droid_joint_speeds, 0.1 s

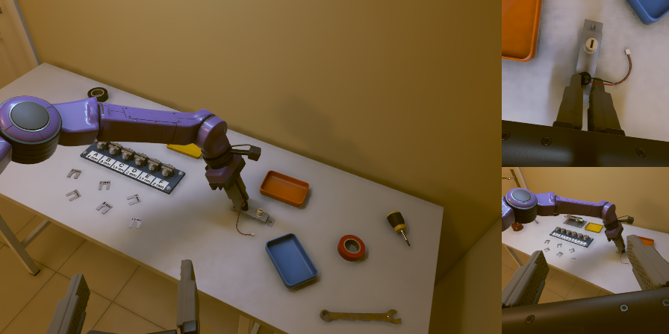R joints 142 65 68 141 95 21 14, 378 -3 1231, 40 87 -28, 92 -39 8, 94. L joints 89 34 62 47 117 62 -75, 692 290 846, 25 -36 -90, -82 -57 0, 13. Torso joints 748. Camera 369 -190 1586, 40 55 -73, 85 -52 7

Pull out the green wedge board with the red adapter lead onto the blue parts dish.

[0.01, -0.01, 0.00, 0.00, -0.01, 0.00, 0.02, 0.00, -0.02, -0.01, 0.01, -0.02, 0.01, -0.01, -0.01, 0.87, 0.000]
